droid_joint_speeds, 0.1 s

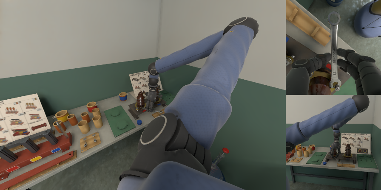R joints 41 126 -65 127 -59 17 10, 267 -717 89, 1 11 -99, 0 99 11, 11, tips 0 -15 175, 15 17 177, -15 20 177. Torso joints 614. Base. Head -68 32. Camera 84 -92 642, 32 -78 -53, -93 -38 0

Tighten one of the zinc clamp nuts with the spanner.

[-0.03, -0.04, 0.06, -0.02, -0.03, 0.01, -0.04, 1.00, 0.000, 0.000, 0.000, 0.000, 0.000, 0.000, 0.000, 0.000, 0.000, 0.000, 0.000, 0.000, 0.00, 0.00, 0.00]
